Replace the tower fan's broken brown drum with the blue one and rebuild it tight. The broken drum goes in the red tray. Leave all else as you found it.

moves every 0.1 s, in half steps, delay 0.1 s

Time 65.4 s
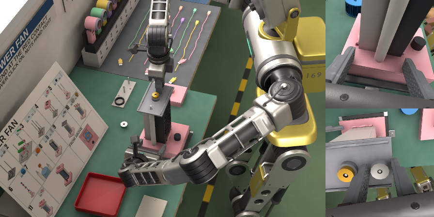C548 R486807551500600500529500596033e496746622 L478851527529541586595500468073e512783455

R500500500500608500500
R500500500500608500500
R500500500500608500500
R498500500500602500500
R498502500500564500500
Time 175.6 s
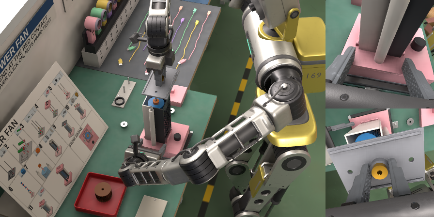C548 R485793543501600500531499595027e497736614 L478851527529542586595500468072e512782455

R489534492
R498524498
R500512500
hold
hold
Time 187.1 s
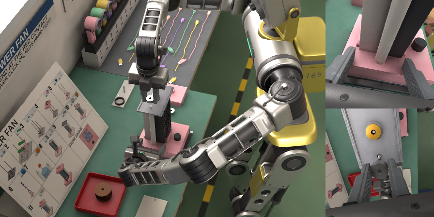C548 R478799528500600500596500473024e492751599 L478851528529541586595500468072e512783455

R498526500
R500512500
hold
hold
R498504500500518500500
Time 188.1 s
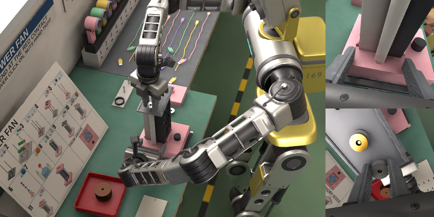C548 R478806528500600500573500431024e492753599 L478851528529541587595500468072e512783455

R498504500500612500500
R498504500500612500500
R498504500500614500500
R498504500500614500500
R498504500500612500500
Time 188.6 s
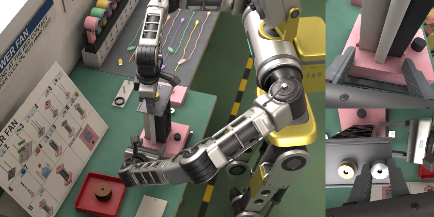C548 R478806528500600500477500403024e492752599 L478851528529541587595500468072e512783455

R498504500500612500500e502488500
R498504500500614500500
R498504500500614500500
R498504500500612500500
R498504500500612500500
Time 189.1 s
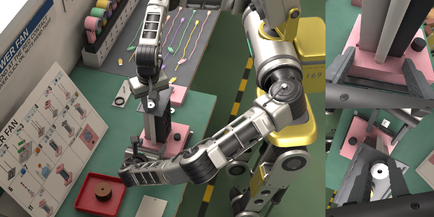C548 R478806528500600500404500471024e492750599 L478851528529541587595500468072e512783455

R500504500500612500500
R500504500500612500500
R500504500500612500500
R500504500500614500500
R500504500500614500500
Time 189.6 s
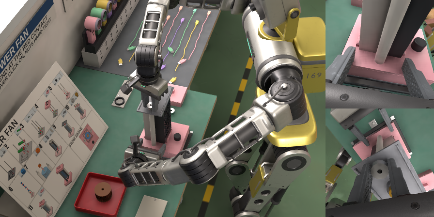C548 R478806528500600500426500568024e493748598 L478851528529541587595500468072e512783455

R500504500500612500500
R500504500500612500500e504482501
R500504500500612500500
R500504500500612500500
R500504500500612500500
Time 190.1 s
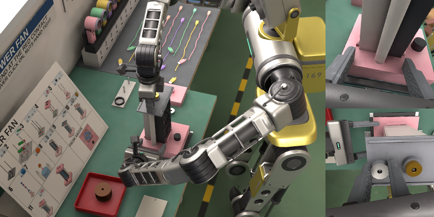C548 R478806528500600500522500598024e493744598 L478851527529541587595500468072e512783455

R500504500500612500500
R500504500500612500500
R500504498500612500500
R500504498500606500500
R500504498500566500500
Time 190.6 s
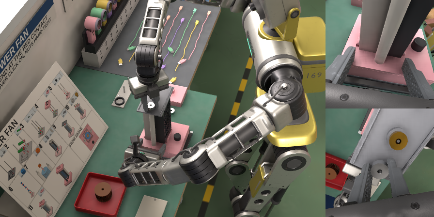C548 R478806528500600500595500530024e495740597 L478851528529541587595500468072e512783455

R500504500500524500500
hold
hold
R498504498500482500510
R498504498500460500508
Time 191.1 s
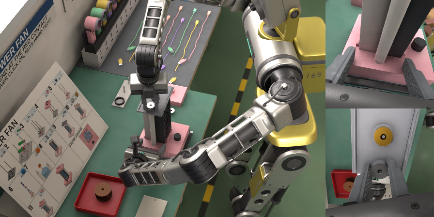C548 R478806528500600500600500501024e495739597 L478851528529541587595500468072e512783455

R500502500500430500500
R500500500500404500500
R498500500500392500500
R498502500500388500500
R498500500500388500500
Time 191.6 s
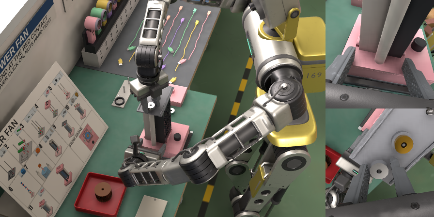C548 R478807528500600500576500565032e494742598 L478851528529541587595500468072e512783455

R498500500500388500500
R498500500500390500500
R498502500500390500500
R498502500500388500500
R498500500500388500500
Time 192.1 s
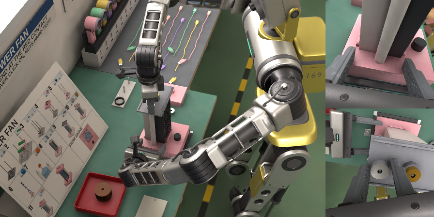C548 R478806528500600500482500598032e493746598 L478851528529541587595500468072e512783455

R498500500500390500500
R500502500500390500500e500504502
R500502500500388500500
R498500500500388500500
R498500500500390500500
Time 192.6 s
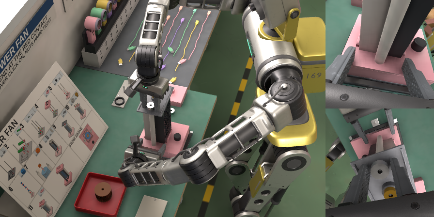C548 R478806528500600500406500533032e493748599 L478851528529541587595500468072e512783455

R498502500500390500500
R500502500500388500500
R500500500500388500500
R498500500500388500500
R498502500500390500500
